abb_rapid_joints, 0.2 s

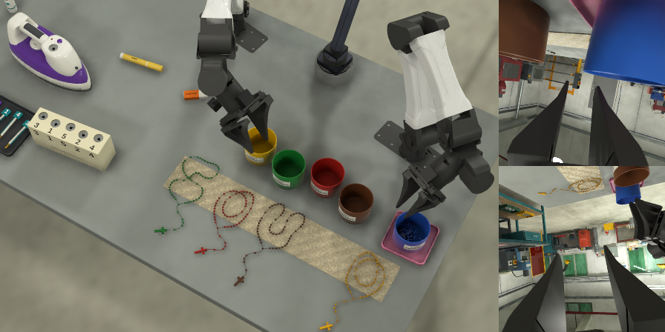R joints 39 25 63 46 51 -36, 400 88 1091, 4 84 -55, -100 0 -6, 45. L joints -62 -31 146 47 31 -68, 253 399 950, 83 -25 -50, 29 96 -1, 28. Camera 1095 732 2630, -36 -35 -87, -66 75 -2
T_ROB_R: MoveAbsJ [39.2,24.9,63.2,46.3,51.3,-35.7], vmax, fine, tool0;
T_ROB_R: g_MoveTo 45.2;
T_ROB_L: MoveAbsJ [-62.2,-30.9,145.7,47.1,31.4,-68.2], vmax, fine, tool0;
T_ROB_L: g_MoveTo 28.0;

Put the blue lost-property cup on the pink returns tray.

T_ROB_L: MoveAbsJ [-63.6,-31.5,138.3,57.1,31.2,-70.6], vmax, fine, tool0;
T_ROB_L: g_MoveTo 42.0;
